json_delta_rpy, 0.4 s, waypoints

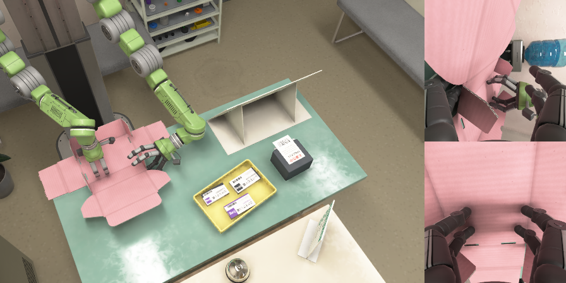R 474 -37 868, 0 0 -100, 100 -1 0, 78, tips 18 -45 146, 18 49 147, -18 41 147, -18 -44 147. L 594 101 928, 9 -95 -29, -9 -30 95, 107, tips 19 62 147, 18 -61 147, -18 -62 146, -18 62 147. Base. Camera 1343 -23 2266, -46 26 -85, 46 89 3

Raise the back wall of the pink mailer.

{"right": {"position": {"x": -5.8, "y": -2.4, "z": -15.6}, "rotation": {"roll": 0.0, "pitch": 1.8, "yaw": 0.2}, "grip": 0.50, "thumb": {"thumb_x": 0.0, "thumb_y": -0.7, "thumb_z": 0.1}, "index": {"index_x": 0.0, "index_y": -6.2, "index_z": 0.7}, "middle": {"middle_x": 0.0, "middle_y": -0.2, "middle_z": 0.8}, "ring": {"ring_x": 0.0, "ring_y": 0.0, "ring_z": 1.0}}, "left": {"position": {"x": -27.3, "y": -0.6, "z": 23.9}, "rotation": {"roll": -0.9, "pitch": -12.8, "yaw": -6.3}, "grip": 1.00, "thumb": {"thumb_x": 0.1, "thumb_y": 27.4, "thumb_z": -9.4}, "index": {"index_x": 0.0, "index_y": -31.4, "index_z": -12.8}, "middle": {"middle_x": 0.0, "middle_y": -27.1, "middle_z": -9.4}, "ring": {"ring_x": 0.0, "ring_y": 27.3, "ring_z": -9.4}}, "base": {"forward": 0.0, "left": 0.2, "turn_left": 0.0}}
